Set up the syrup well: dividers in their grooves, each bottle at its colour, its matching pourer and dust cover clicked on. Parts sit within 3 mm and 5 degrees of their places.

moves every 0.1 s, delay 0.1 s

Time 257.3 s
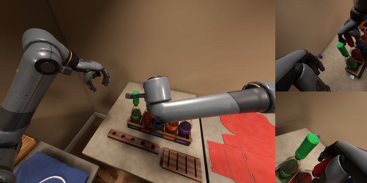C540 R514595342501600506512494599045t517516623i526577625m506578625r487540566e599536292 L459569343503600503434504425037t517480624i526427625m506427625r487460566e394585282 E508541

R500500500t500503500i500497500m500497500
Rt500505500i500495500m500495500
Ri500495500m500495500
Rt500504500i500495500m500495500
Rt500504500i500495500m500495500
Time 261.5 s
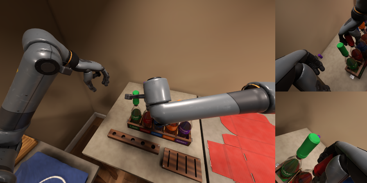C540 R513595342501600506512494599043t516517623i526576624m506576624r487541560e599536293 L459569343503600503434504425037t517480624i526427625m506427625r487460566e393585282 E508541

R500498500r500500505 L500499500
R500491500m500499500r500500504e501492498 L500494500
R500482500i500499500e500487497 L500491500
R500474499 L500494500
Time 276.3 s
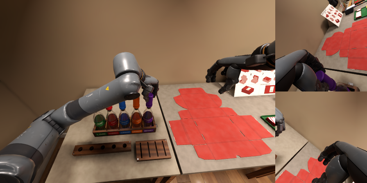C540 R573557332499600506488494599046t516516624i526578625m506578624r487540566e624523229 L515584342506600500434504425025t517476624i525435625m506435624r486457556e421585306 E508541

L500492500t500501500i500498500m500497500
L499484500t500502500i500497500m500497500
L498480498t500505500i501493500m500494500r500501504
L497481495t500503500r500501505
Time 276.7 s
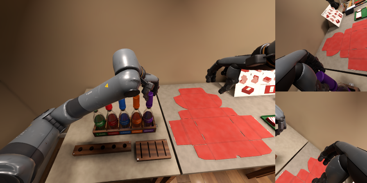C540 R573557332499600506488494599046t516516624i526578625m506578624r487540566e624523228 L515580342506600500434504425030t517478624i525431625m506431624r486457557e422583307 E508541

L493488490i500496500r500501505
L488497487r500501505
L490504490r500501505
L495509495r500501504
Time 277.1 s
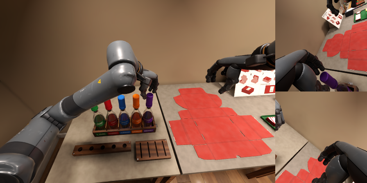C540 R573557332499600506488494599046t516516624i526578625m506578624r487540566e624523228 L512575338506600501434504425037t517480624i526426625m506427624r487459563e420582307 E508541

L499512498
L500514500
L500518500m500499501
L499522501
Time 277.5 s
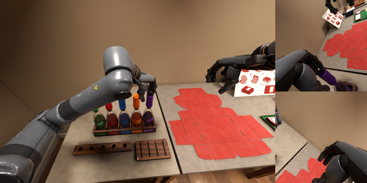C540 R573556333499600506488494599046t516516624i526578625m506578624r487540566e624523229 L511578337508600503435507425037t516480624i526426625m506427623r487460567e417585305 E508541

L499522501i500501500m500499502
hold
Lm500499503
hold
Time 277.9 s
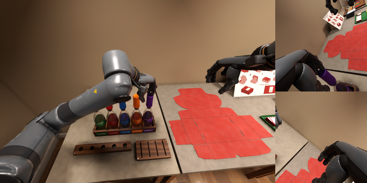C540 R573557333499600506488494599046t516516624i526578625m506578624r487540566e624523229 L511578337509599505435510425037t516480624i526426624m506427623r487460567e417585304 E508541

L499519501
L499513501i500501501m500498504
L500505502t500503500i500497501m500494504
L501495502t500504500i500497501m500493504
L502486503497500503500i500497500m500492503
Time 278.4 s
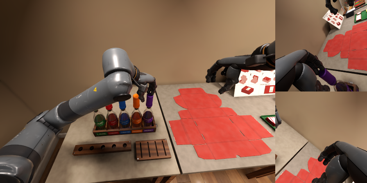C540 R573556332499600506488494599046t516516624i526578625m506578624r487540566e624523229 L510577337507600503434507425040t516482624i526425625m506426625r487460567e418583306 E508541

L508485508500500502500m500495500
L512490511502500501500m500501498
L510500509502500501500m500503498
L506507506502500501500
